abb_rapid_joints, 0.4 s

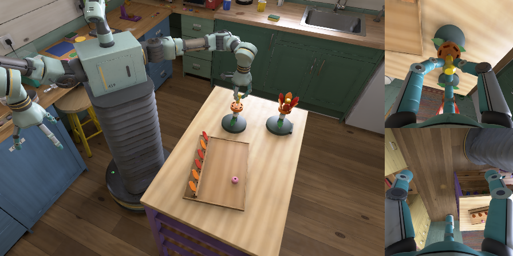R joints -17 128 31 111 -85 103 94, 377 -351 347, 0 0 -100, 0 100 0, 142, tips 0 -82 147, 71 41 147, -71 41 147. L joints 88 79 -72 99 -136 132 149, 404 505 211, 1 -1 -100, -100 4 -1, 22, tips 0 19 146, 15 -9 147, -17 -9 147. Torso joints 405. Base. Camera 1126 -170 991, -60 34 -73, 49 87 0
T_ROB_R: MoveAbsJ [-16.7,127.9,31.0,111.2,-85.1,102.9,93.6], vmax, fine, tool0;
T_ROB_R: g_MoveTo 142.1;
T_ROB_R: Set_thumb [0.0,-81.8,146.7];
T_ROB_R: Set_index [70.7,40.8,146.7];
T_ROB_R: Set_middle [-70.7,40.8,146.7];
T_ROB_L: MoveAbsJ [87.8,79.2,-72.3,99.1,-136.1,132.1,149.2], vmax, fine, tool0;
T_ROB_L: g_MoveTo 21.5;
T_ROB_L: Set_thumb [0.0,18.8,145.9];
T_ROB_L: Set_index [15.4,-9.1,146.8];
T_ROB_L: Set_middle [-17.2,-9.4,146.5];
Set_torso [404.7];
Set_base [0.0,0.0,0.0];

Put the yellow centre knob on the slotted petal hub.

T_ROB_L: MoveAbsJ [86.0,79.5,-71.9,99.5,-134.9,129.6,150.8], vmax, fine, tool0;
T_ROB_L: g_MoveTo 6.6;
T_ROB_L: Set_thumb [0.0,9.2,141.8];
T_ROB_L: Set_index [1.3,-2.8,140.3];
T_ROB_L: Set_middle [-2.7,-1.7,139.6];
Set_base [-0.1,0.1,0.0];
